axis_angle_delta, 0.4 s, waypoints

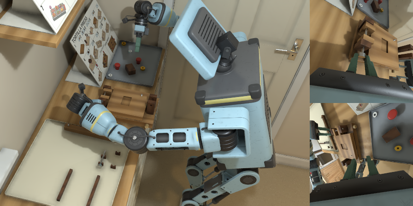R 498 -298 202, -3 54 -84, 5 -84 -54, 31. L 606 29 78, -26 -66 -70, -94 1 34, 21. Base. Camera 266 1234 1380, 5 -71 -71, -98 -17 10

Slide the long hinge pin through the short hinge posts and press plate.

left position: 0.0 -2.0 0.0; rotation: -0.04 0.04 1.00 0.5; gripper: 0.0
base: 0.0 0.0 0.0
